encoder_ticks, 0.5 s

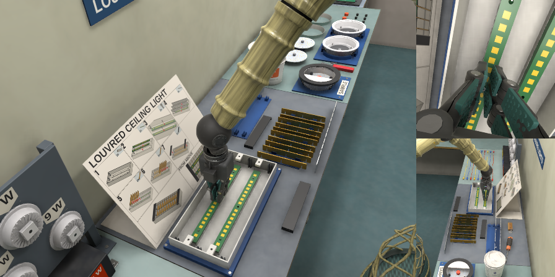R joints 122 -17 22 84 -17 -38 136, 765 145 36, 0 0 -100, -99 13 0, 7. Torso joints 606. Camera 515 742 812, 31 -69 -66, -94 -34 -8
3432,1850,2301,2999,1860,1616,3601,7,606

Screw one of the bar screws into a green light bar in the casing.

3432,1850,2301,3000,1859,1618,3598,17,606
